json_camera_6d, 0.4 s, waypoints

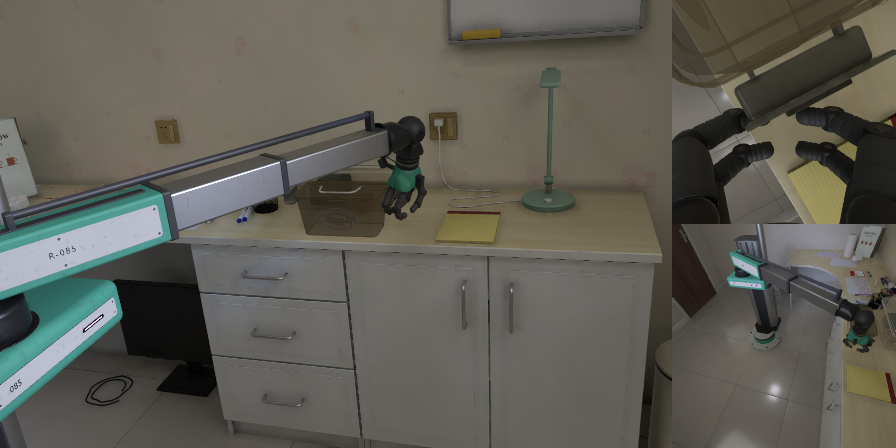R 178 -30 1749, -1 80 59, 67 -44 60, 20, tips 18 -18 131, 18 18 130, -18 18 130, -18 -18 130. Camera 695, -10 -93 -36
{"arm": {"position": [0.178, -0.030, 1.749], "rotation": [-0.744, -0.405, 0.531, 0.668, -0.435, 0.603], "gripper": 0.020, "thumb": [0.018, -0.018, 0.131], "index": [0.018, 0.018, 0.130], "middle": [-0.018, 0.018, 0.130], "ring": [-0.018, -0.018, 0.130]}}

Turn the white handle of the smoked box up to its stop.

{"arm": {"position": [0.161, -0.084, 1.735], "rotation": [-0.710, -0.680, 0.185, 0.664, -0.557, 0.498], "gripper": 0.020, "thumb": [0.018, -0.018, 0.131], "index": [0.018, 0.018, 0.131], "middle": [-0.018, 0.018, 0.131], "ring": [-0.018, -0.018, 0.131]}}
